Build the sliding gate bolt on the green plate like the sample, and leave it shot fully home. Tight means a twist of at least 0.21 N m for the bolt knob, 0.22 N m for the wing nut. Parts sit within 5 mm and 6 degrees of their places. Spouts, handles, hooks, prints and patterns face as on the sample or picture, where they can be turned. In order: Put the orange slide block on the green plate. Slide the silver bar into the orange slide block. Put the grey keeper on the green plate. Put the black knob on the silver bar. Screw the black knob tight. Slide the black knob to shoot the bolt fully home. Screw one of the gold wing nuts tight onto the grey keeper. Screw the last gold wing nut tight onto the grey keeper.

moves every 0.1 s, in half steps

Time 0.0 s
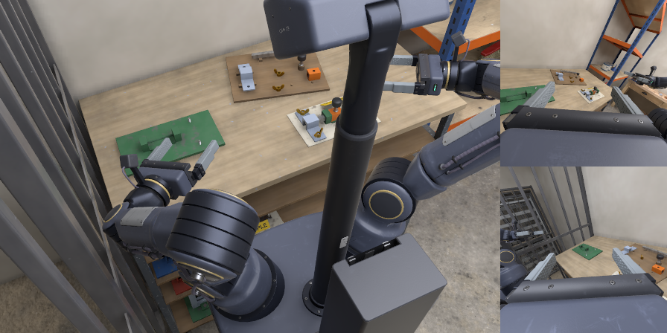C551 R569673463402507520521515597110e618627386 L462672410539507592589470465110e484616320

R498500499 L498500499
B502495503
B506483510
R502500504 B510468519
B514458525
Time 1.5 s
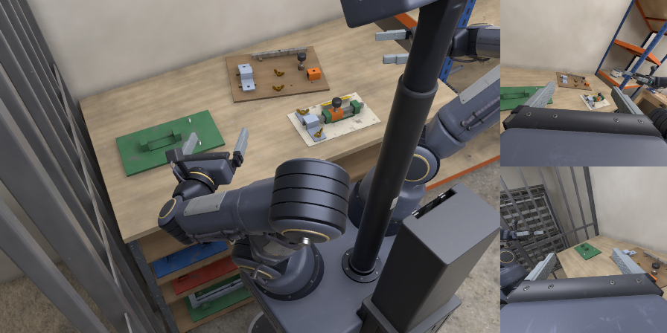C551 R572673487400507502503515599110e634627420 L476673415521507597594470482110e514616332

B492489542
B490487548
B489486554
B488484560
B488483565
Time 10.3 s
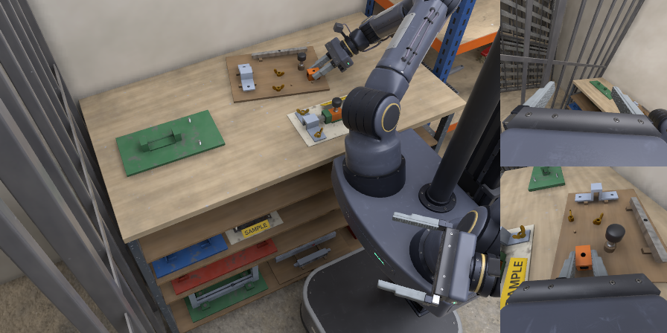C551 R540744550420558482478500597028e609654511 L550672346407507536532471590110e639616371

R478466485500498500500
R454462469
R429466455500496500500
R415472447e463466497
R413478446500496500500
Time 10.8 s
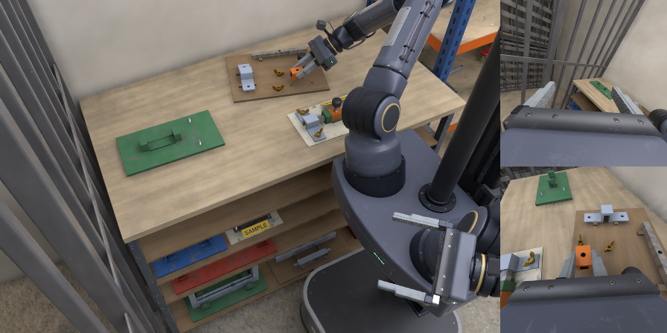C551 R523735540421558480475500597028e603646509 L550672346407507536532470590110e639616371

R412482445
R412484445502496501500
R413486446501496503500
R413488443499496502500
R414490445
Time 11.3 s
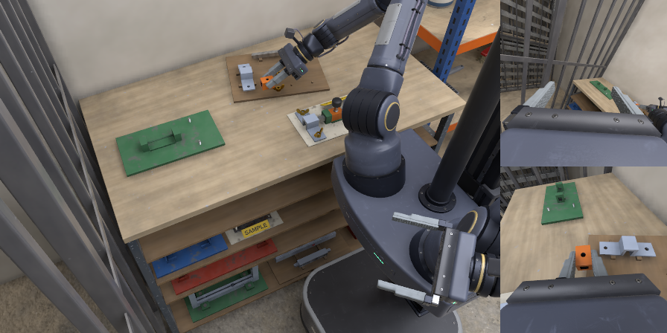C551 R499732526422557477472500596028e594643512 L550672346407507536532471590110e639616371

R410490444500496500500
R413492446
R413494446500496500500
R412494445
R413494446500498500500
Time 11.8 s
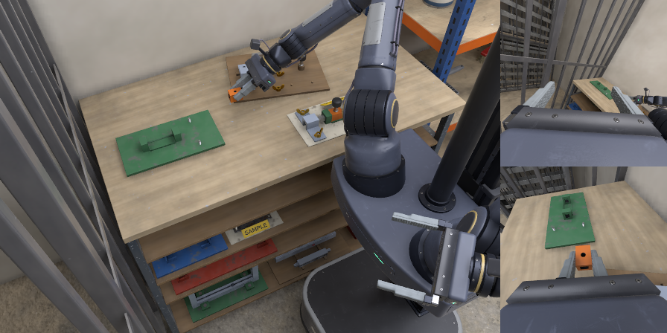C551 R474731511423558474469500595028e579644518 L550672346407507536532470590110e639616371

R413494443500496500500
R412494445500496500500
R413496446502496501500
R412498445
R412498445500498500500
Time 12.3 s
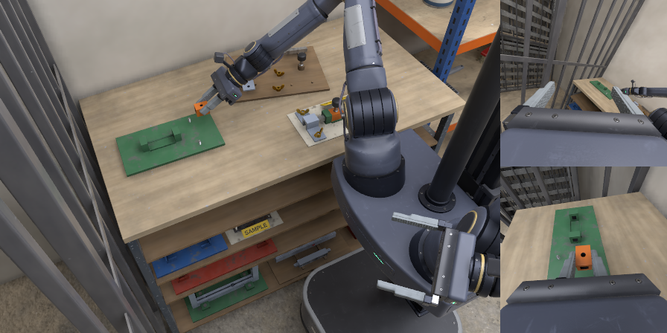C551 R450731496424558472465500594028e558648522 L550672346407507536532470590110e639616371

R413498446500496500500
R415500447500496500500
R414500445500496500500
R416504446
R421506449499498502500
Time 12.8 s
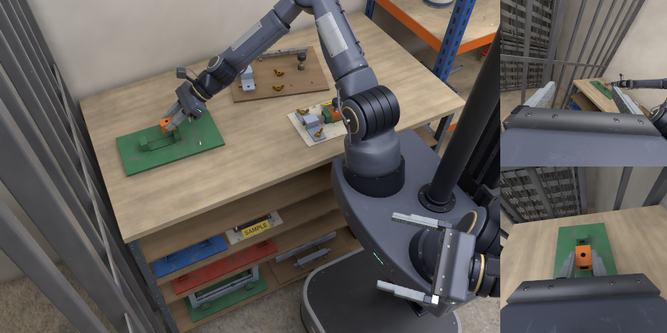C551 R425732481425558469462500593028e533651516 L550673345407507536532470590110e639616371

R438510460499498502500
R459512475502498501500
R482506488
hold
hold
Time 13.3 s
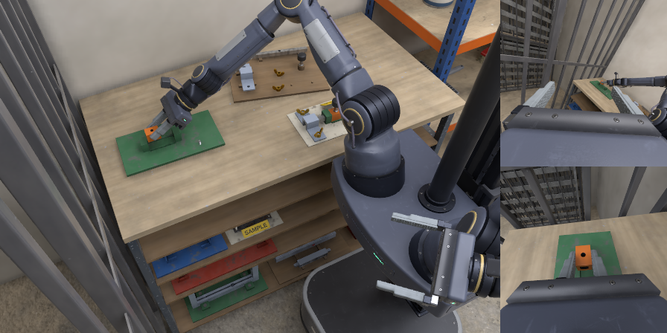C551 R417734477425558468461500592028e522654512 L550673345407507536532470590110e639616371

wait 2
R504496501
hold
R504496501
hold
R503498499
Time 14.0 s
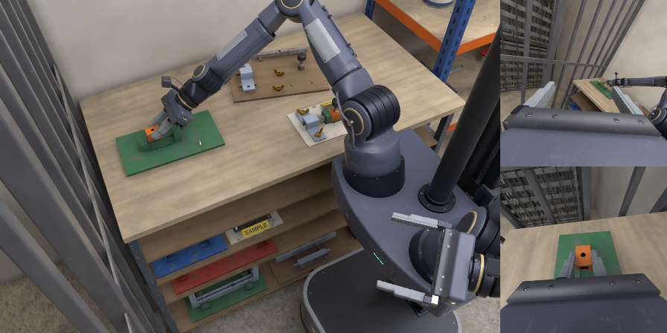C551 R418734477425558468461500592028e523654513 L550673345407507536532470590110e639616371

hold
R502506501
R501522503
R499534504497502501500
R501536503
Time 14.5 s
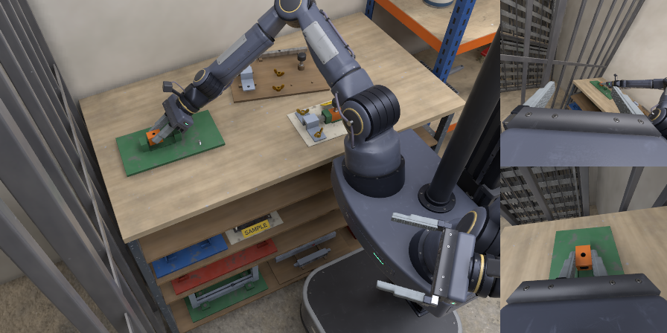C551 R418740478425558468462501592028e522659515 L550673345407507536532470590110e639616371

R501526498
R498514496
R498506496
hold
hold
R501500498500500500510
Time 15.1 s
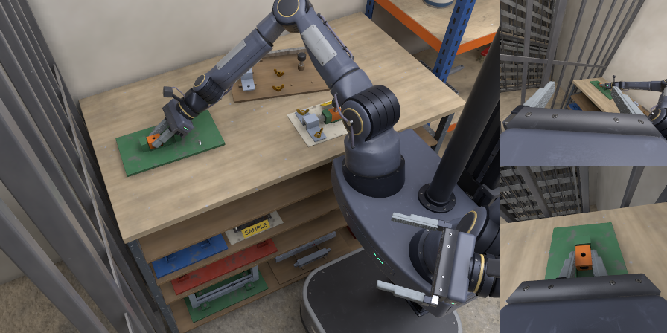C551 R417743477424557468462500592028e521664517 L550673345407507536532470590110e639616371

R501500498500500500509
hold
hold
hold
hold
R503486499
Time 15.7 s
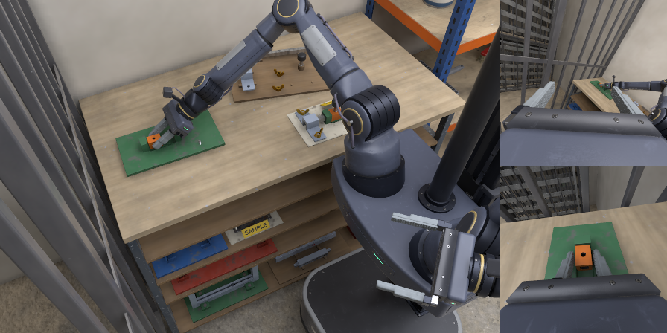C551 R417744477425557468462501592037e521664517 L550673345407507536532470590110e639616371

R503468499
R512454508
R528446523
R547452544500502500494
R564466563500504500500
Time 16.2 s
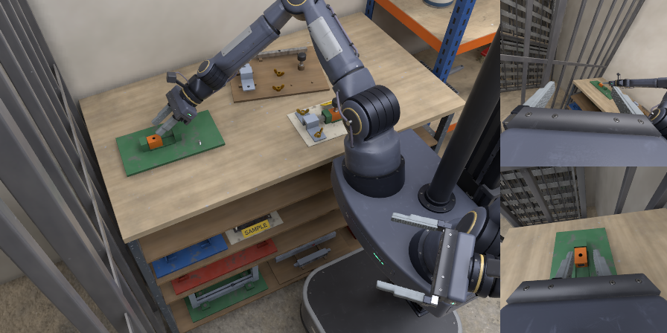C551 R422733483424557469462500593037e528653515 L550673345407507536532470590110e639616371

R574480572500504500500
R577484576500504500500
R575488575500506500500
R576490573
R574492572500504500500
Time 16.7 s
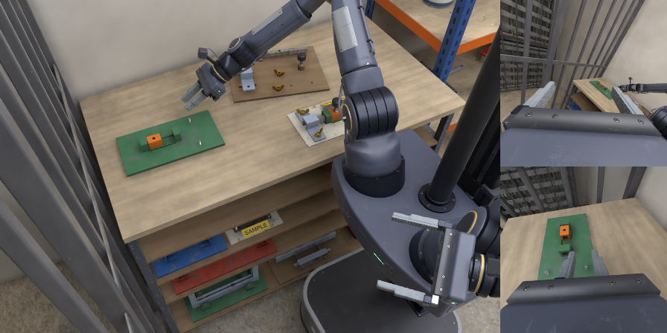C551 R443729503423558472467501594031e549646519 L550673346407507536532470590110e639616371

R576494573500506500500
R576496573
R576496573500504500500
R575498575500506500500
R573498574
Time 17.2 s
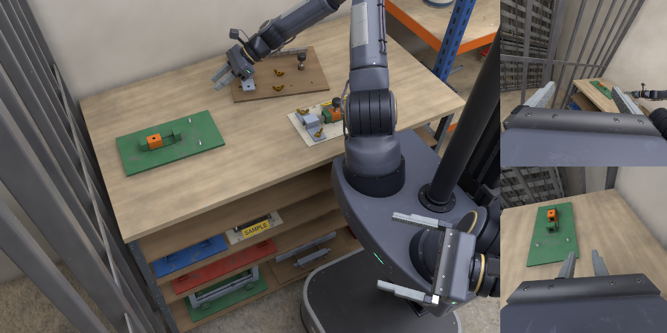C551 R464728524422558476472501596031e566643519 L550672346407507536532470590110e639616371

R577500576500504500500
R577500576500506500500
R574502572e531500497
R576502573502504501500
R573504574500506500500
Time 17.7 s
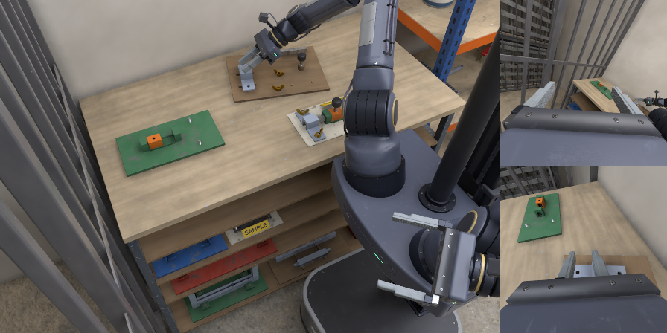C551 R485728545421557480475500597031e576643518 L550672346407507536532470590110e639616371

R575504575500506500500
R574506572500504500500
R576508573500504500500
R573508571500506500500
R574512572501506498500e535540516
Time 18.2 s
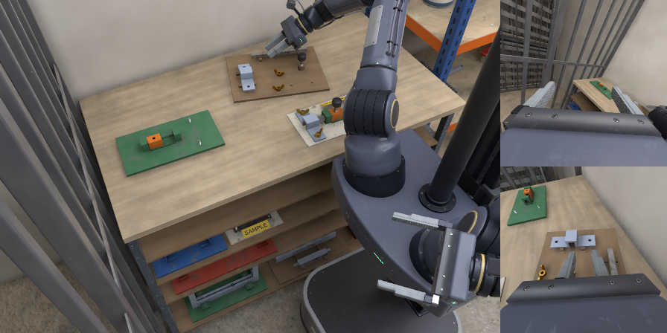C551 R506731566420557484480501598031e584650521 L550672346407507536532470590110e639616371

R570516571501504498500e531548518
R570520571502504501500e530558520
R560526558502504501500e527558518
R544530539500504500500e519550515
R521522519
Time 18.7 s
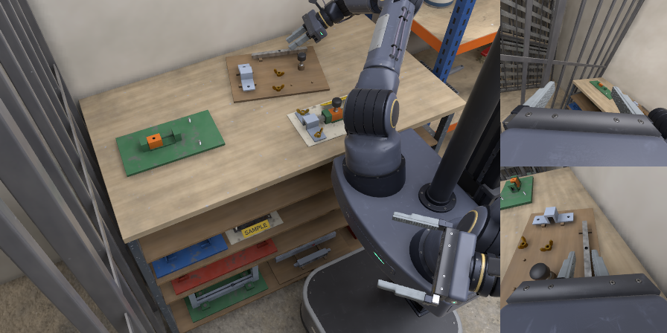C551 R523737582419557487484500599031e592665526 L550672346407507536532471590110e639616371

R506510506
hold
hold
hold
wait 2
R497498498
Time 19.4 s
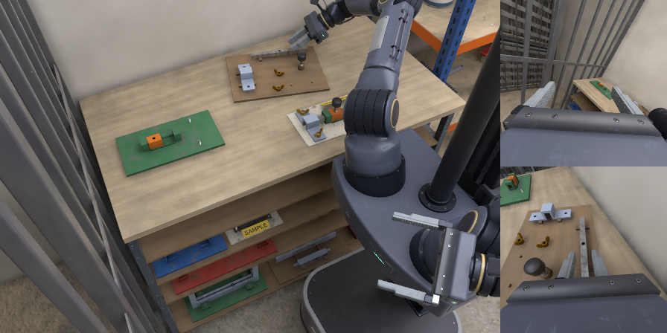C551 R524739583419557487484500599031e592666526 L550672346407507536532471590110e639616371

hold
hold
hold
R499510497
R501524496
R501528498
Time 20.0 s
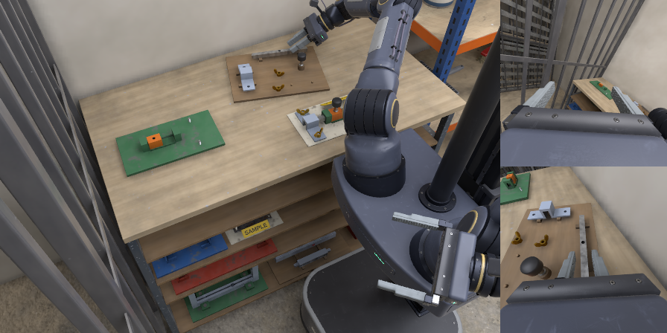C551 R523741583419557487484500599031e592668527 L550672346407507536532471590110e639616371

R501524498
R499512497
hold
hold
R499498497502502501469
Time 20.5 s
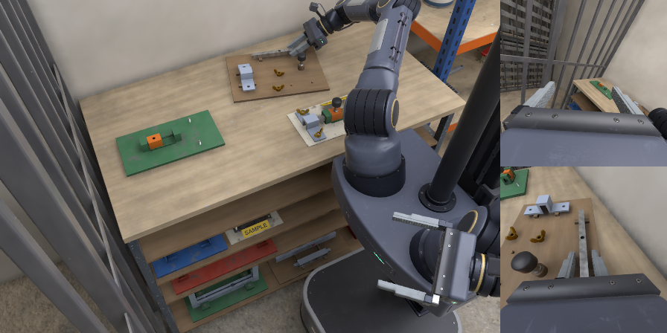C551 R523745583419557487484500599031e592671528 L550672346407507536532471590110e639616371

hold
hold
hold
hold
hold
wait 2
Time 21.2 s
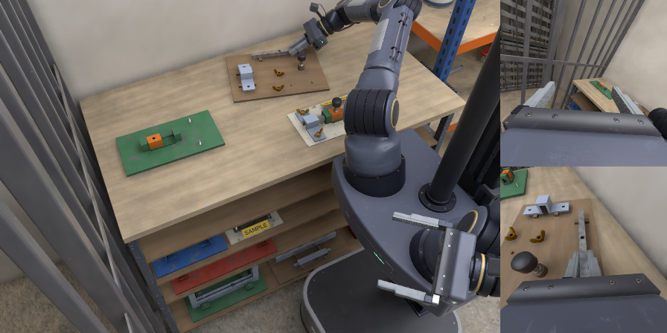C551 R523745583419557488485500599014e593670527 L550672346407507536532471590110e639616371

R499478497
R497458491501498498500
R481442468500496500500
R464442442499496502500
R453452423501494503500
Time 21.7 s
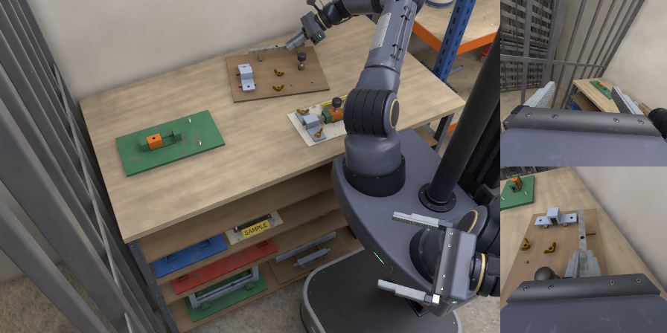C551 R519735577420558486483500599014e593660523 L550672346407507536532471590110e639616371

R449468415501492503500
R446476413499492502500e487452477
R446482413499492502500
R446488413499492502500
R445490410499492502500
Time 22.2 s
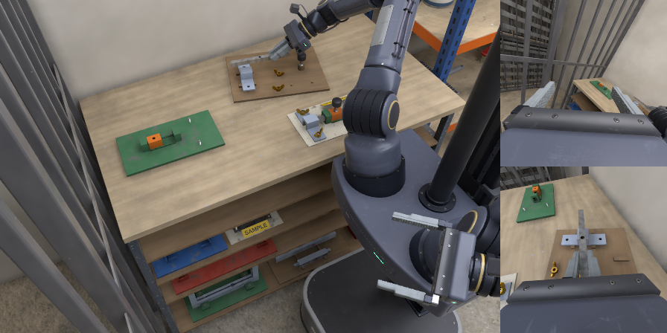C551 R505729554420557481476500597014e590647517 L550672346407507536532470590110e639616371

R448494412500492500500
R447496411501492503500
R447500411501492503500
R446504413499494502500
R446506413499494502500
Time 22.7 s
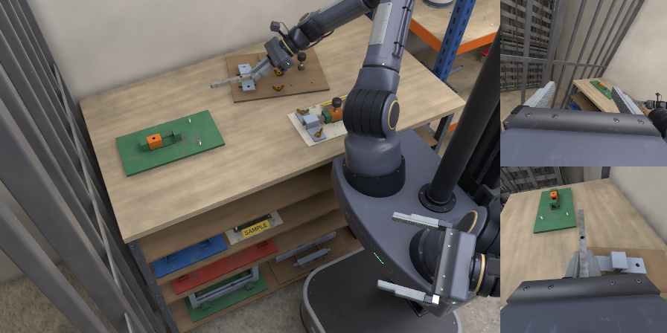C551 R490730530422557476470499595014e586643516 L550672346407507536532470590110e639616371

R447510411499492502500
R448516412499492502500
R449522415499492502500
R452532421499492502500
R457540428500494500500
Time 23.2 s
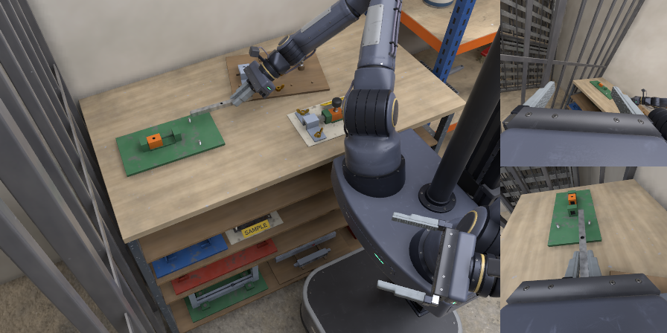C551 R475736507424557470463500593014e578650522 L550672345407507536532470590110e639616371

R473542450
R486538474501498503500
R497522491
hold
hold
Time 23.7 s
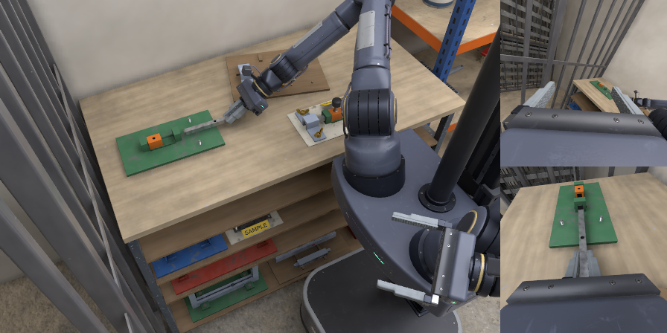C551 R471745500424557469462499592014e574661528 L550672346407507536532470590110e639616371

hold
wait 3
R503496499
hold
hold
hold
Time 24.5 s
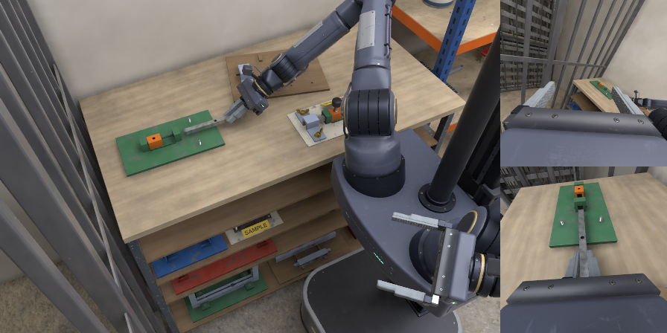C551 R471744500424557469462499592014e575661528 L550672346407507536532470590110e639616371

R493498496499500502500
R487496491497500501500
R485496490
R486496493
R486496493
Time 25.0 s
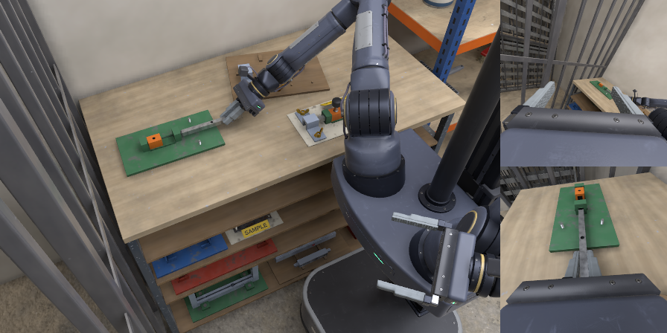C551 R468744498424557468462500592014e572661529 L550672346407507536532470590110e639616371

R487496494
R492498494
hold
hold
hold
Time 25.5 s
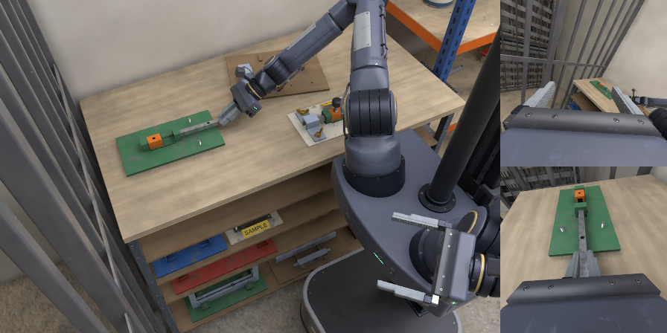C551 R466744497424557468462500592014e570662529 L550672346407507536532470590110e639616371

R486498493
R468498486
R460498480
R460498480
R465496484
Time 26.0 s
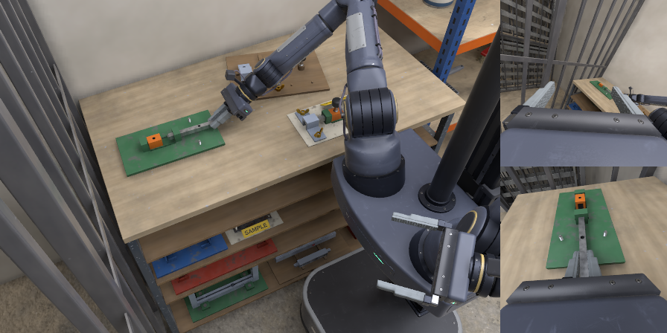C551 R458744494424557468462500592014e562664530 L550672346407507536532470590110e639616371

R468496486
R475498488
R479498488
R475498488
R465498484
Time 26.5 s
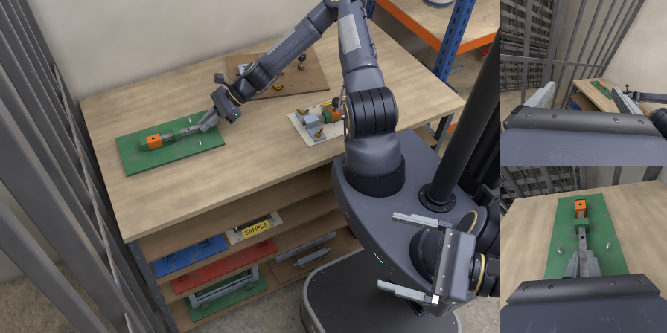C551 R450744491424557468462500592014e554665530 L550672346407507536532470590110e639616371

R465498484
R471498485
R475498488
R476498489
R473498487
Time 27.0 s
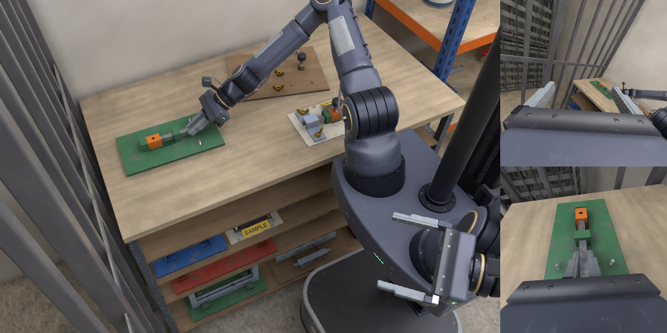C551 R442744488424557469462500592014e546665528 L550673346407507536532470590110e639616371

R471498485
R481498489
hold
hold
hold
R501500498499498502510
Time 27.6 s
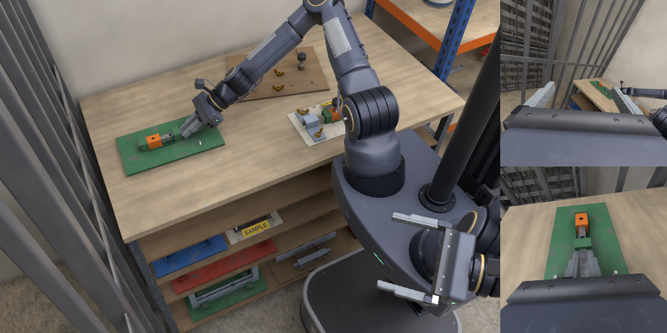C551 R438744486424557469462500592014e542666527 L550673345407507536532470590110e639616371

R501500498499498502509
R501500498500500500500
hold
R509498501
R525498510
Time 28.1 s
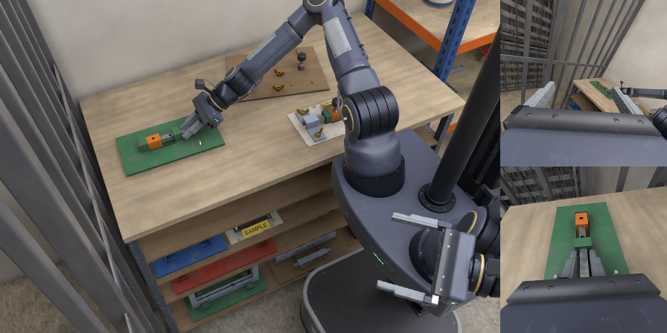C551 R438745486424557468462500592023e542666527 L550673345407507536532470590110e639616371

R537498513
R544498517
R542498516
R536498515
R523498508
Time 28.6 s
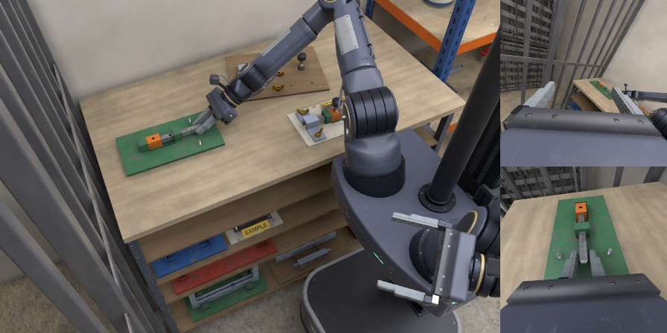C551 R449744490424557468462500592023e553665529 L550672346407507536532470590110e639616371

R511498502
hold
hold
R499498497500500500477
hold
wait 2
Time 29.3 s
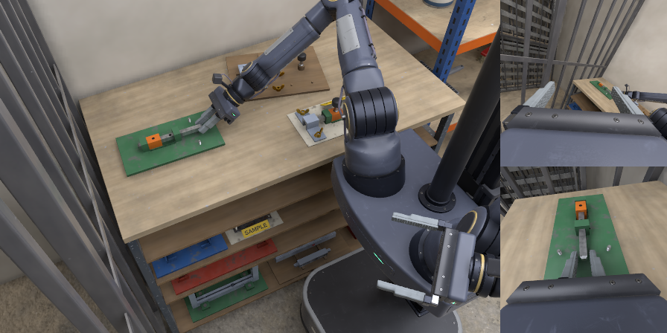C551 R450744491424557468461500592017e554664530 L550673346407507536532470590110e639616371

hold
hold
R495500497
R482500490
R470500484
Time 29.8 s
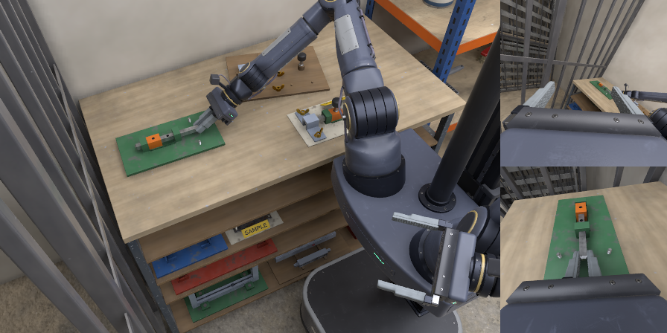C551 R447744490424557468462500592014e552665529 L550672346407507536532470590110e639616371

R465500484
R467500485
R471500485
R476500489
R482500490
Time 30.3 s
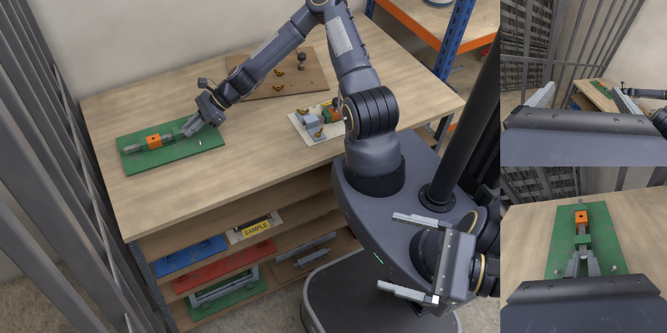C551 R439744486424557468462500592014e544665528 L550673345407507536532470590110e639616371

R490500493
hold
hold
R499500497499500502510
hold
hold
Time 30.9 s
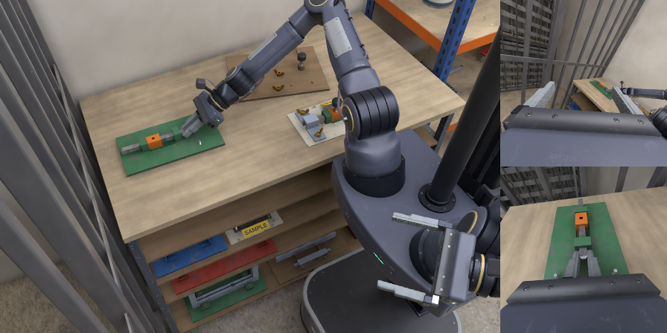C551 R438744486424557468462500592014e543666528 L550673345407507536532470590110e639616371

hold
hold
hold
R503494499
R503478502
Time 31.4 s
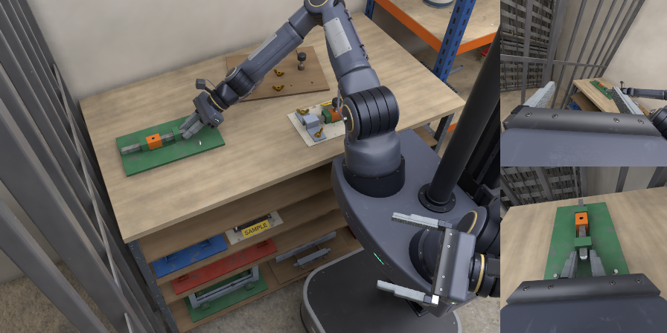C551 R438744486424556468462500592024e543666528 L550672345407507536532470590110e639616371

R507460507500500500525
R521448529501502498500
R537444552500506500500
R551450568500508500500
R555464576500508500500
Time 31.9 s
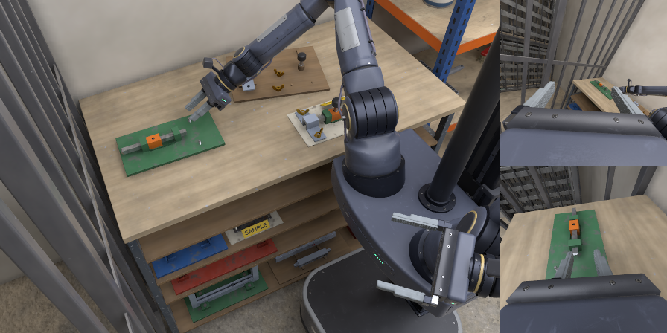C551 R446732497423557471465501594046e552650522 L550673345407507536532470590110e639616371

R557472580500508500500
R558480582500508500500
R558486582500508500500
R557490580500510500500
R557494580502510501500
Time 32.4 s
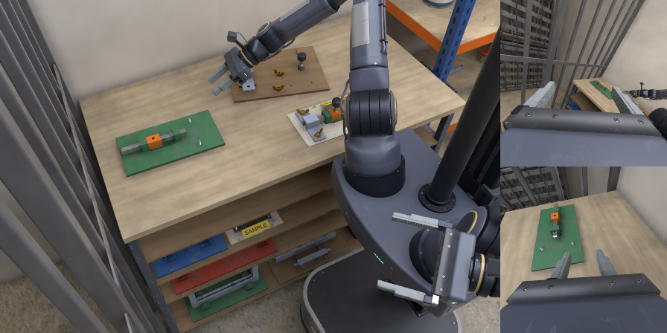C551 R462727519421557478473501596049e566642518 L550672346407507536532470590110e639616371

R558498582502508501500
R558504582500508500500
R558508582500510500500
R557516580501510498500
R552520574501508498500
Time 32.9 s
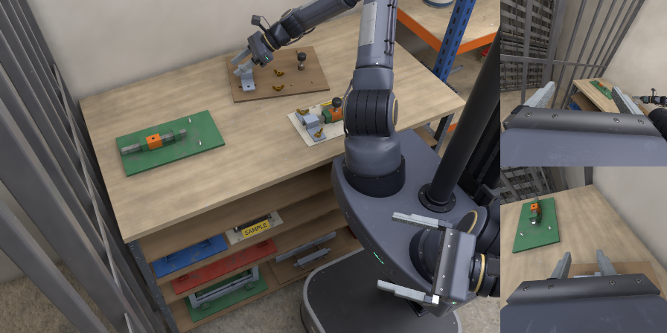C551 R478729542419557485482500598049e575644519 L550672346407507536532470590110e639616371

R539526553500506500500
R525528531
R510518514
hold
hold
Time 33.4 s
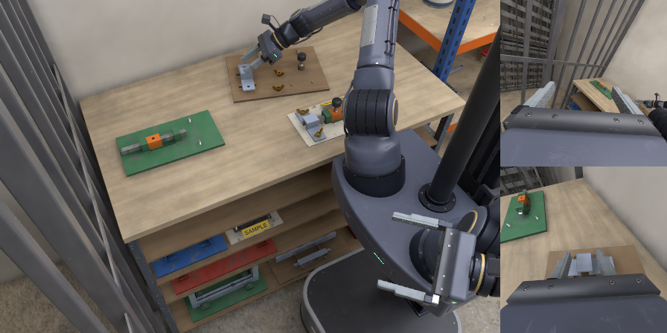C551 R484734551419557487484500599049e578649522 L550672346407507536532470590110e639616371

hold
hold
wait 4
R501516496
R502532497
R501538498
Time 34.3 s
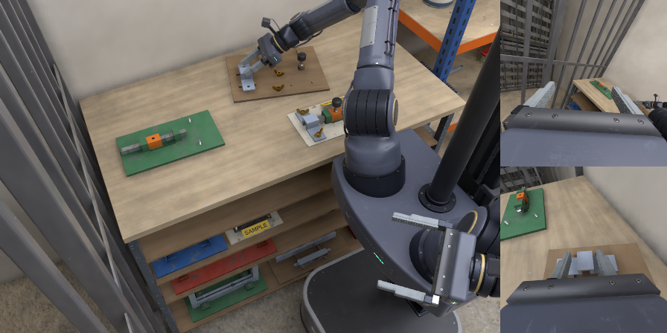C551 R484738550419557487484500599049e578652523 L550672346407507536532470590110e639616371

R500532500
R501518498
hold
hold
R499496497501500498460
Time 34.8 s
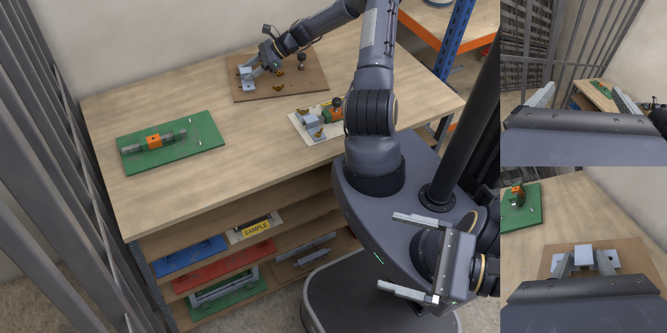C551 R484742551419557487484500599049e579656525 L550672346407507536532470590110e639616371

R499498497501500498460
R499498497500500500460
hold
R500498500500500500460
R501498498500500500468
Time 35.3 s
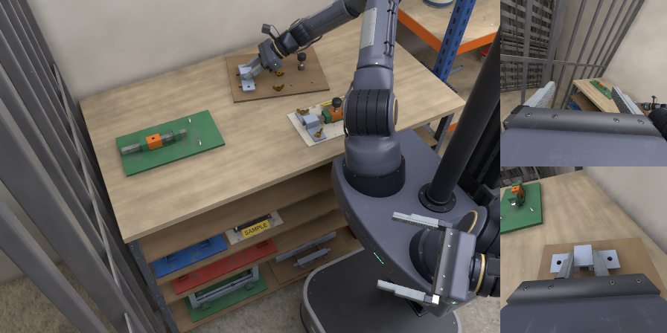C551 R484742551419558487484500599032e578655525 L550672346407507536532470590110e639616371

hold
hold
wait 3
R496480492
R489462481
R473454455500496500500
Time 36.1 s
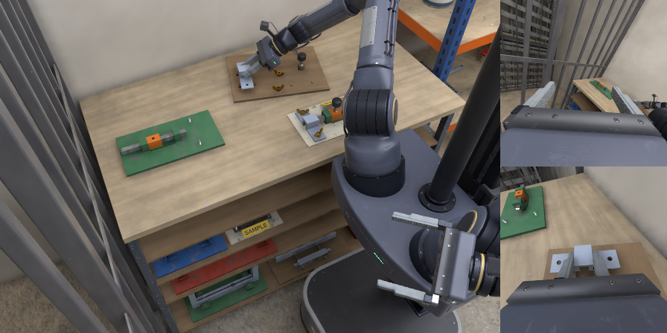C551 R482737548420558487484500599032e578652523 L550672346407507536532471590110e639616371

R458456430500492500500
R448464416499490502500
R445474410499490502500
R445482410500490500500
R447486411502490501500
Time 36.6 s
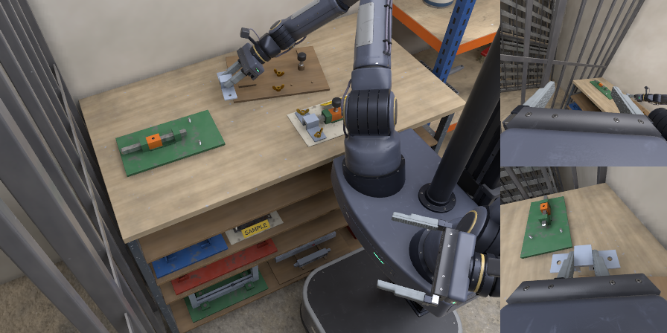C551 R467731525421558480475500597032e571645520 L550672346407507536532470590110e639616371

R448492409502488501500
R448494409500490500500
R445498410499490502500
R445502410499490502500
R447508411500490500500
